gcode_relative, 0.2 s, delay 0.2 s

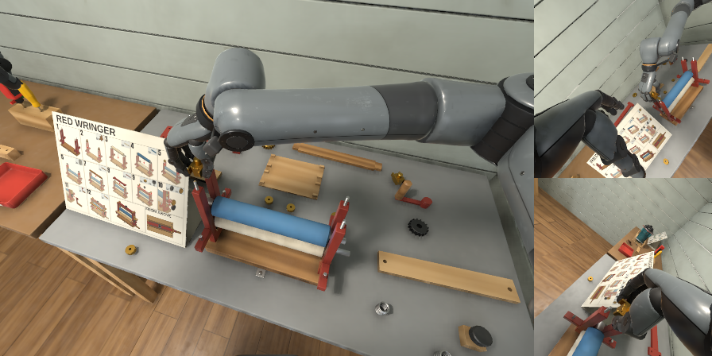R 465 142 299, -1 -1 -100, 31 95 -1, 22, tips 17 26 123, 25 65 125, 6 65 124, -14 65 121. L 370 350 524, 1 -1 -100, -82 57 -1, 96, tips 17 13 122, 29 -106 123, 6 -107 125, -18 -107 121. Base. Head 0 50. Camera 127 1 684, 64 0 -77, 0 -100 0

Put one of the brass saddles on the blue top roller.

T1 G91 G1 X0.0 Y0.1 Z-0.8 A0.0 B0.0 C0.0 S7.7
